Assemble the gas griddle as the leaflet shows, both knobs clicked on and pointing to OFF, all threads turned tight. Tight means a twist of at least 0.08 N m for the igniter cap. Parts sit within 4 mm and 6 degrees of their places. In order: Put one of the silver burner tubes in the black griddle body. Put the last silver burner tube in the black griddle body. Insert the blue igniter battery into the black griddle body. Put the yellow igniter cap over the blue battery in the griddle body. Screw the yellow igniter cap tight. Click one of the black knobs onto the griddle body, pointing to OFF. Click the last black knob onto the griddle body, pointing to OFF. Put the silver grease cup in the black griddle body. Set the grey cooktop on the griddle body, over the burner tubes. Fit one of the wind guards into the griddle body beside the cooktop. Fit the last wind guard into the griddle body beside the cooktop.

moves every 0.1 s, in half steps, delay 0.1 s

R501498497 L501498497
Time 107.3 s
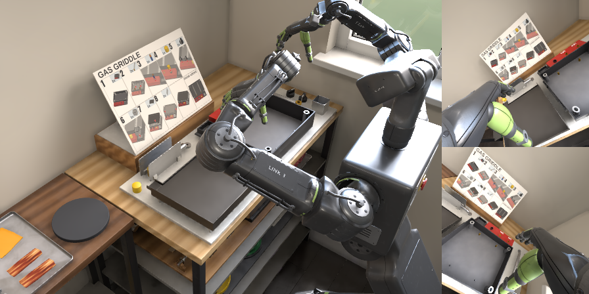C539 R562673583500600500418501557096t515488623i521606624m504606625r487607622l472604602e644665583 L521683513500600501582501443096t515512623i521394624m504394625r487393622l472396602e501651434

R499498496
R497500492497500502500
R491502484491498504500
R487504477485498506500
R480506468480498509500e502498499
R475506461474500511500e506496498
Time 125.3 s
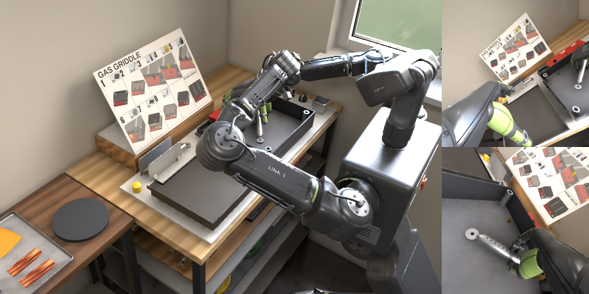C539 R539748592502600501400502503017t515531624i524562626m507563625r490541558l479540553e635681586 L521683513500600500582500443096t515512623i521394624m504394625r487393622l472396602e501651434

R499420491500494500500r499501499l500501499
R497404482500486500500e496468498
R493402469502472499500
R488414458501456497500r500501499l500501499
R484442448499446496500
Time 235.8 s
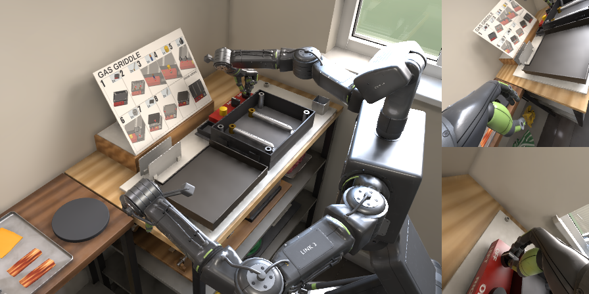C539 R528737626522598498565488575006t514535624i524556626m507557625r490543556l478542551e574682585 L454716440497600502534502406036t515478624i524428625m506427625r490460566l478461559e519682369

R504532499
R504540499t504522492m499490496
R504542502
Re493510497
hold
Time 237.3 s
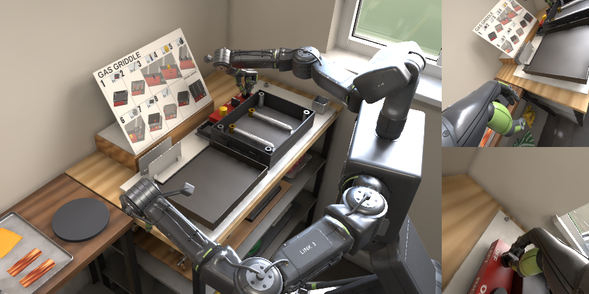C539 R528737626522598497565488575007t514536624i524557626m507558625r490543556l478542551e574681585 L454716440497600501534502406036t515478624i524428625m506427625r490460566l478461559e519682369

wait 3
Rt503523491i498490496
hold
R503488498
hold
hold
R503490498501498502500
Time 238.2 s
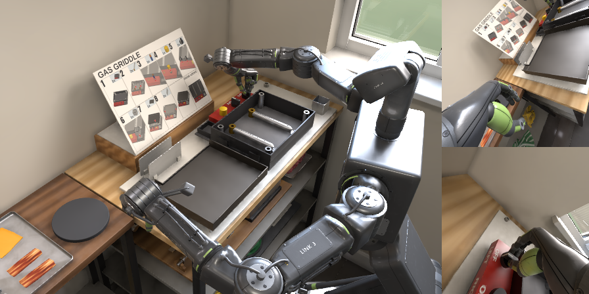C539 R528736626522598497565487575007t514535625i523556626m507557626r490543556l478542551e574681585 L454716440497600501534502406036t515478624i524428625m506427625r490460566l478461559e519682369

R505494497502496503500
R505500497502496503500
R503506498
R503514498500498500500t502523491
R503524498
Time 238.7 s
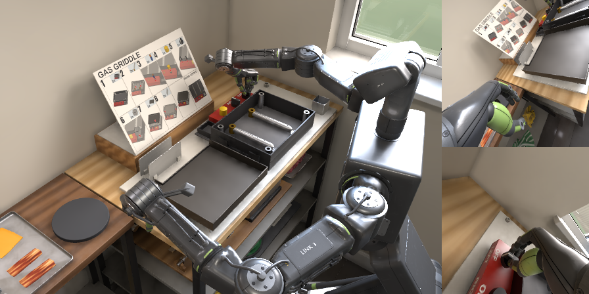C539 R528737626520598499564488576006t514535625i523556626m507557625r490543556l478542551e576681587 L454715440497600502534502406036t515478624i524428625m506427625r490460566l478461559e519682369

R503534498
R504542499
R506542501
R506542501
hold
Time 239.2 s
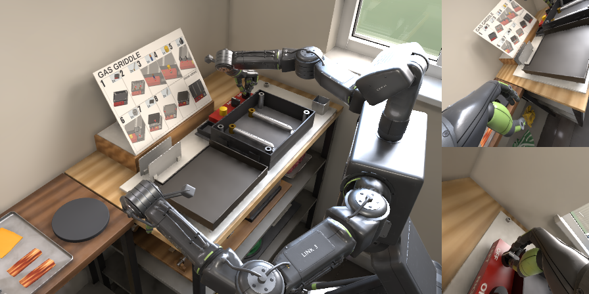C539 R528737626518598500564488576006t513537624i524558626m507559626r490543556l478542551e575682586 L455716439497600502534503406036t515478624i524428625m506427625r490460566l478461559e519682369

hold
hold
R506526501
R506510501
R506500501
R506494498
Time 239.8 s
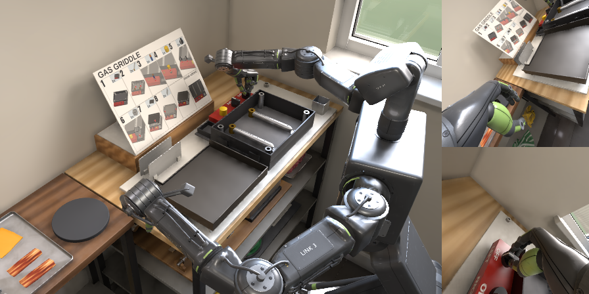C539 R528737626520598499563488577006t513536624i523557626m507558625r490543556l478542551e575682586 L454716440497600501534502406036t515478624i524428625m506427625r490460566l478461559e519682369

R506492498
hold
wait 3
Rt501511496i499494498m499495498
Rt500501500i500500501m500499500
Rt500498500i500502500m500502500
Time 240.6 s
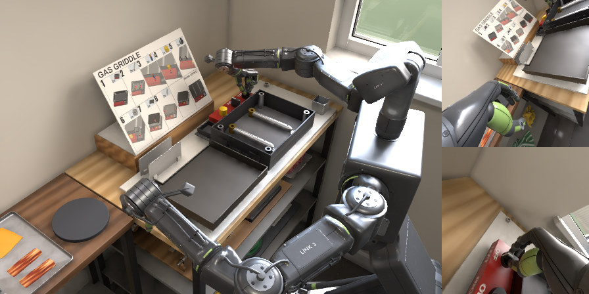C539 R528737626520598499563488577007t514535624i523557626m507558626r490543556l478542551e576681587 L454716440497600501534502406036t515478624i524428625m506427625r490460566l478461559e519682369

Rt500497500i500504500m500504500
Rt500495499i500507499m500507499r500499502l500499501
Rt501495499r500498504l500500503
Rt501498500m499503500r500499503l500499503
Rm499500500r500499506l501498506
